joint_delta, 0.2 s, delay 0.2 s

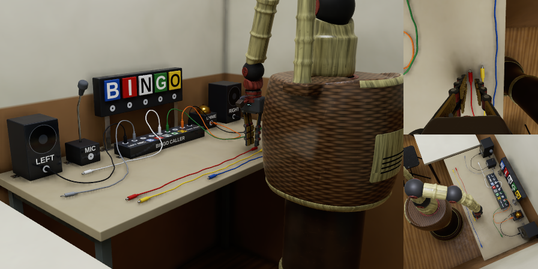R joints 17 8 88 65 -8 18 72, 435 -137 821, 0 -5 -100, -99 -14 1, 20. Torso joints 394. Base. Camera -696 1089 1308, 73 -62 -27, -65 -76 0

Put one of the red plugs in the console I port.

R499548501472514479489500 B500500500
